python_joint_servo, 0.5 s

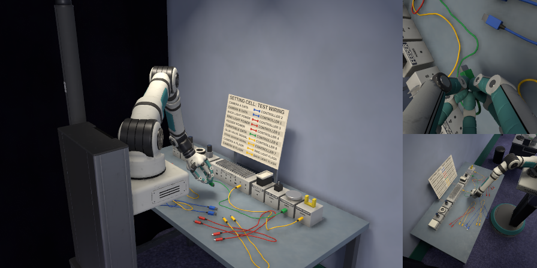R joints -44 66 83 -52 47 -3, 575 298 923, 37 -43 -82, 12 90 -42, 10, tips 0 -13 147, 9 -3 145, 7 10 147, -8 10 147, -9 -3 146. Torso joints 878. Base. Camera -461 -951 1748, 58 74 -34, 78 -62 0
arm.servo_j([-0.767, 1.146, 1.446, -0.901, 0.816, -0.046])
arm.gripper.move(0.010)
arm.move_thumb(0.000, -0.013, 0.147)
arm.move_index(0.009, -0.003, 0.145)
arm.move_middle(0.007, 0.010, 0.147)
arm.move_ring(-0.008, 0.010, 0.147)
arm.move_little(-0.009, -0.003, 0.146)
torso.move(0.878)
base.move(0.000, 0.000, 0.000)

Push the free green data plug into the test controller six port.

arm.servo_j([-0.701, 1.139, 1.363, -0.735, 0.812, -0.842])
arm.gripper.move(0.000)
arm.move_thumb(0.000, -0.002, 0.141)
arm.move_index(-0.002, 0.001, 0.138)
arm.move_middle(-0.002, -0.003, 0.138)
arm.move_ring(0.001, -0.001, 0.139)
arm.move_little(0.003, 0.001, 0.138)
